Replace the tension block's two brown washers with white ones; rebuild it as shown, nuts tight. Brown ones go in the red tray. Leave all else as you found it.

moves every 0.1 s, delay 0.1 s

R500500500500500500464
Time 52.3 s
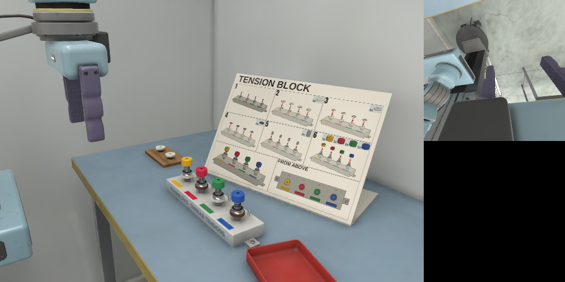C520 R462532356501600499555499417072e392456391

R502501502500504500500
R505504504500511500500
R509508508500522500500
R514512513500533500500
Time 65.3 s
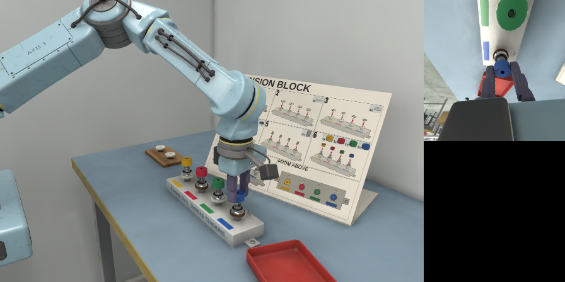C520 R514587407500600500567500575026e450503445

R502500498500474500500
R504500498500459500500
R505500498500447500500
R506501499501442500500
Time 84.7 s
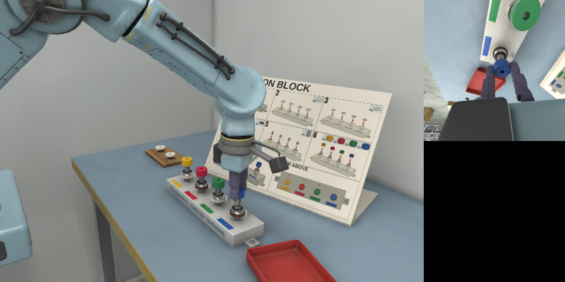C520 R514585406500600500549500587025e448493381

R496485501500509500500
R492486501500515501500
R482493503500527501500
R473500506499539500500
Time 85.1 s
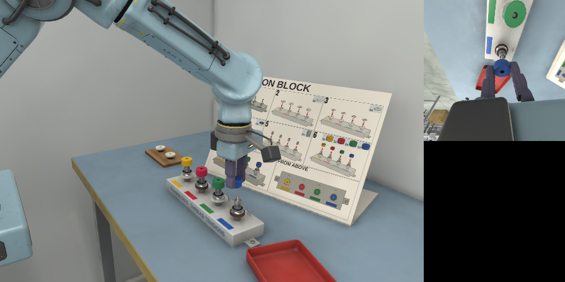C520 R512579406500600500564500576025e445489383

R467504507499545500500e482475527
R465504507500548500500e480474534
R466504507499549500500
R467506506499549501500
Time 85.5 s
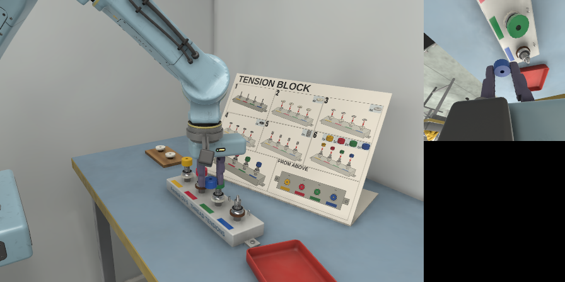C520 R497580409500600500598500518025e437479393

R475516506500548501500
R486529505499546500500
R496539505499544500500
R500543504499541500500
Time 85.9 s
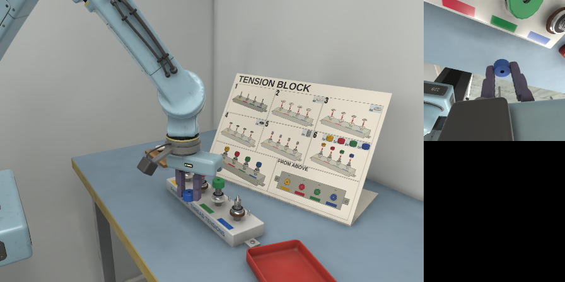C520 R488590412500600500586500450025e435476401

R501537502500533500500
R501525502500522500500
R501516501500512500500
R501512501500504500510
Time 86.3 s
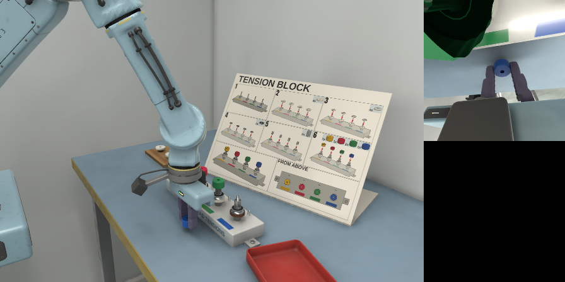C520 R489603413500600500557500418025e444484408

R500507500
hold
hold
hold
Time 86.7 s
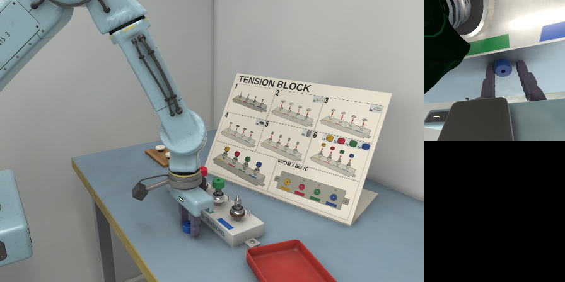C520 R489606413500600500556500417035e446486408

hold
R499494501
R499486502
R502475500500499500500
R508470496500496500500
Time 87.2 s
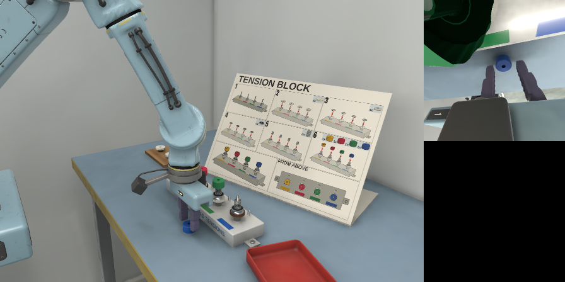C520 R489602413500600500556500417035e444484408

R520474488500489500500
R531482482500484500500
R536488482500483500500
R535491488500484500500
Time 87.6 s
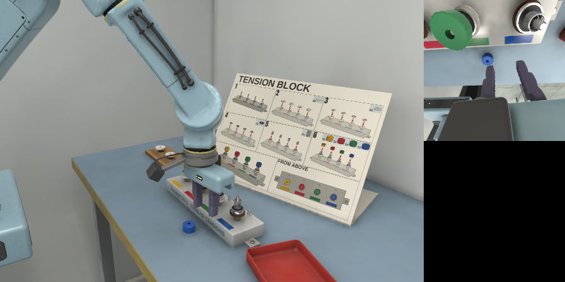C520 R499591408500600500570500428035e442481404

R531496503500489500500
R526501515
R517504517
R509506509
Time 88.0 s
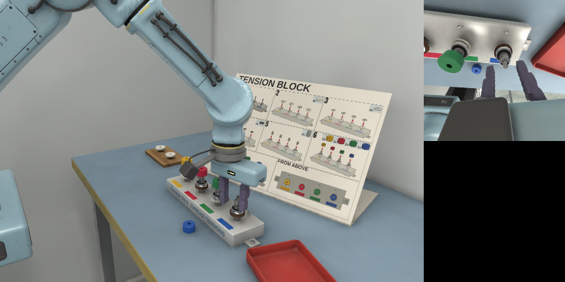C520 R511590410500600500579500438035e448487402

R503504503
hold
hold
hold
hold
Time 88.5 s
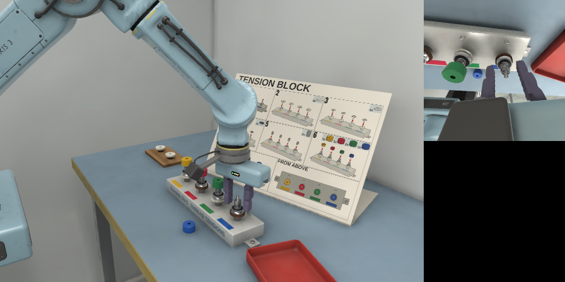C520 R512591412500600500578500438035e450490404

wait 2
R501503500
R502506499
R503505498
R503503498
hold
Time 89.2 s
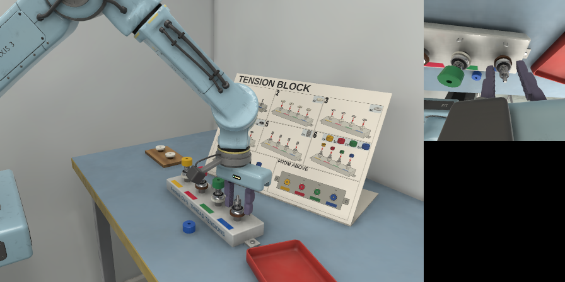C520 R513593411500600500578500438035e451491404

R501501499
R500500499500500500490
R500500500
hold
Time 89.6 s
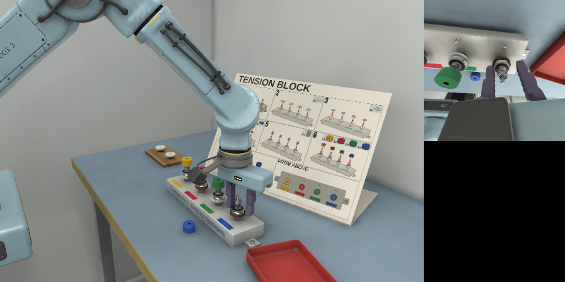C520 R514593411500600500578500438035e451491403

hold
R500500500500500500475
hold
hold
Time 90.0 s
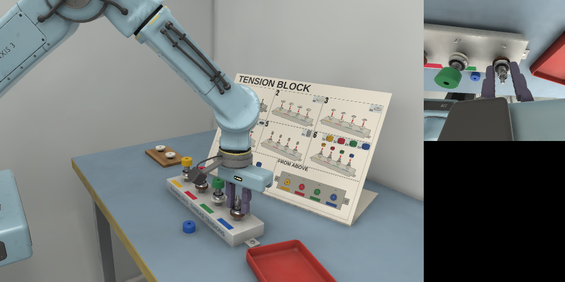C520 R514593411500600500578500438024e451491403

hold
hold
hold
R500496500
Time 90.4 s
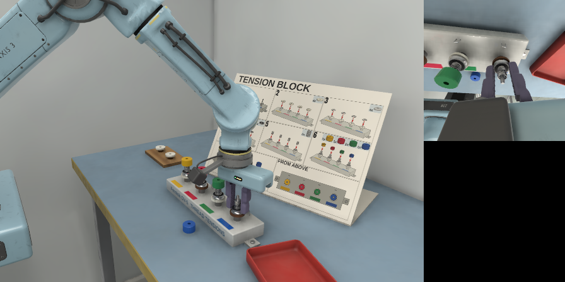C520 R514593411500600500578500438023e451491403

R500490500
R500484500
R500480500
R500478500
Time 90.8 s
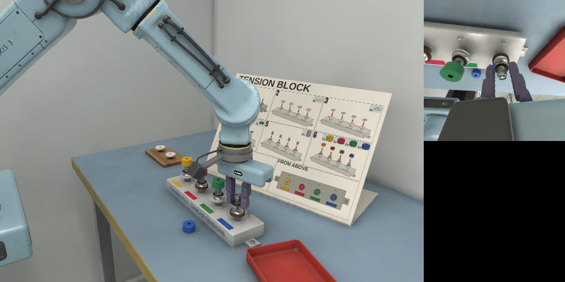C520 R514590411500600500578500438023e449489403

R500479499
R497483497500502500500
R492489493500505500500
R485496488500509500500
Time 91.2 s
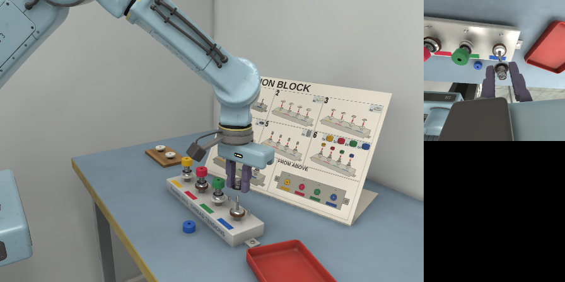C520 R513581410500600500578500437023e446485403

R479502483500512500500
R476506481500514500500
R477511481500514500500
R482519484500512500500
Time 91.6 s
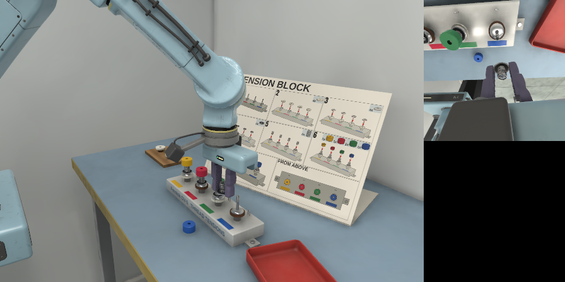C520 R505581404500600500566500425023e441480401

R487526489500508501500
R493532494500504501500
R497533498
R499532500
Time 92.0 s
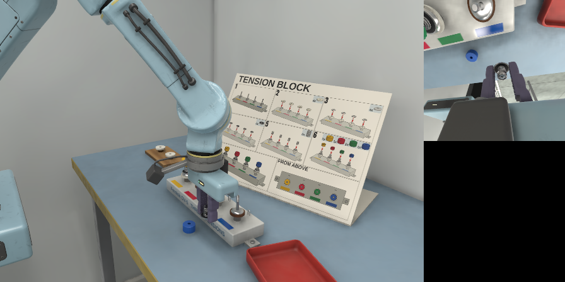C520 R499592398500600500556500417023e443482399

R500528500
R500520500
R500513501
R500509501
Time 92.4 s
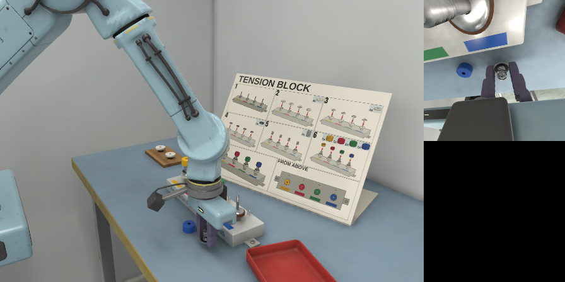C520 R499604398500600500556500417023e449489399

R500508500500501500510
hold
R500501500500500500510
hold
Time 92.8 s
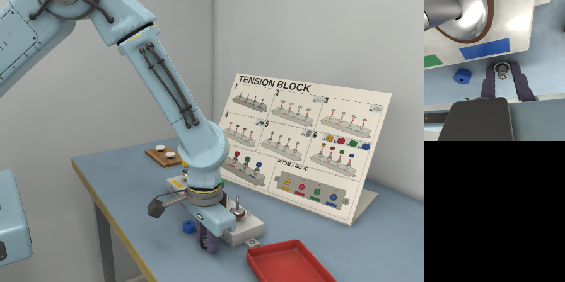C520 R499607398500600500555500416032e450491399

hold
hold
R499495502
R498487503
R500476503500498500500
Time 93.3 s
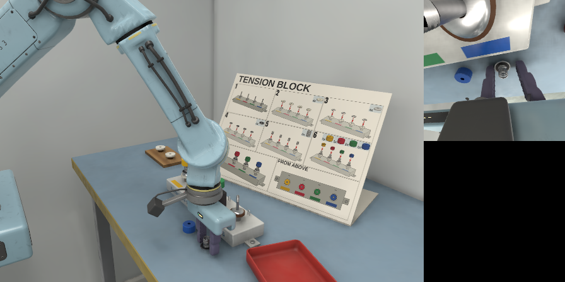C520 R499605399500600500555500417034e450490399

R504469503500495500500
R512472506500487500500
R519480511500479500500
R525490519500481500500
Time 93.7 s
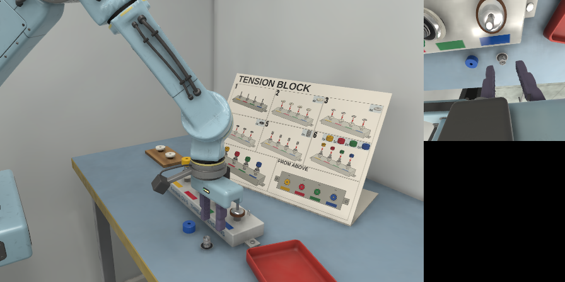C520 R502594401500600500566500425034e445485400

R525496524500487500500
R521502522500493500500
R515505515
R509506507
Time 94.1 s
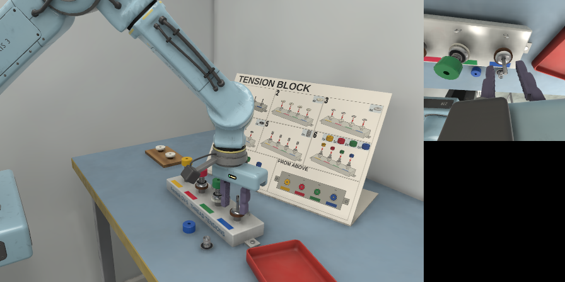C520 R512592410500600500578500438034e449489403

R505505501500500500492
hold
hold
hold
